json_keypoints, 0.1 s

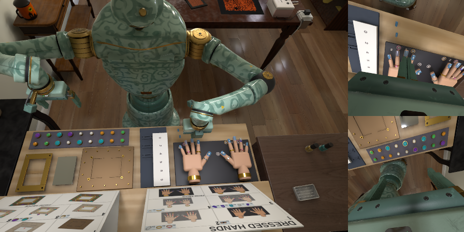R 370 -295 1024, -6 1 -100, 1 -100 -1, 110. L 458 215 895, 0 0 -100, -3 100 0, 0. Base. Camera 778 71 1682, -47 7 -88, 5 100 5
{"right": {"points": [376.7, -296.1, 1143.9, 369.0, -229.8, 1024.8, 370.4, -359.8, 1023.4]}, "left": {"points": [457.8, 214.7, 1015.5, 457.3, 224.6, 895.5, 457.9, 204.6, 895.5]}, "base": [0.0, 0.0, 0.000]}

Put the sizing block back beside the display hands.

{"right": {"points": [376.7, -296.1, 1143.9, 369.0, -229.9, 1024.8, 370.4, -359.9, 1023.4]}, "left": {"points": [464.9, 196.6, 1014.9, 463.8, 222.6, 894.8, 465.4, 170.1, 895.0]}}
